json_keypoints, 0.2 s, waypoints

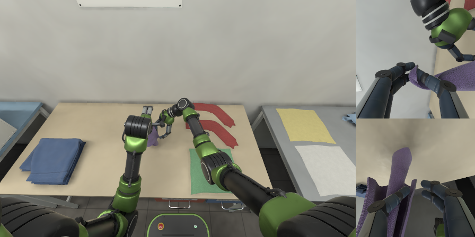R 567 110 932, -47 41 -78, -55 -83 -10, 22, tips 0 -20 146, 12 19 147, -12 19 147. L 587 144 1116, 95 1 -31, -31 9 -95, 0, tips 0 3 140, 12 -9 146, -12 -7 145. Base. Head 0 52. Camera 110 1 1661, 62 0 -78, 0 -100 0
{"right": {"points": [623.8, 61.0, 1025.5, 578.6, 127.6, 934.0, 555.1, 92.7, 930.0], "thumb": [0.0, -20.2, 145.5], "index": [11.5, 19.1, 146.7], "middle": [-11.5, 19.2, 146.7]}, "left": {"points": [472.7, 143.0, 1153.0, 583.7, 144.6, 1106.3, 589.9, 142.9, 1125.3], "thumb": [0.0, 2.9, 140.2], "index": [11.5, -9.3, 145.6], "middle": [-11.5, -6.7, 144.8]}, "base": [0.0, 0.0, 0.000], "head": [0.001, 0.900]}

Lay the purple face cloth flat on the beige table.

{"right": {"points": [619.9, 63.3, 1019.8, 574.7, 129.9, 928.3, 551.3, 95.1, 924.2], "thumb": [0.0, -20.5, 145.6], "index": [11.5, 19.1, 146.8], "middle": [-11.5, 19.3, 146.7]}, "left": {"points": [472.8, 142.8, 1153.0, 583.8, 144.4, 1106.3, 590.0, 142.7, 1125.3], "thumb": [0.0, -14.3, 130.3], "index": [11.5, 10.8, 135.9], "middle": [-11.5, 10.7, 135.2]}, "base": [-0.2, -0.2, 0.000], "head": [0.004, 0.901]}
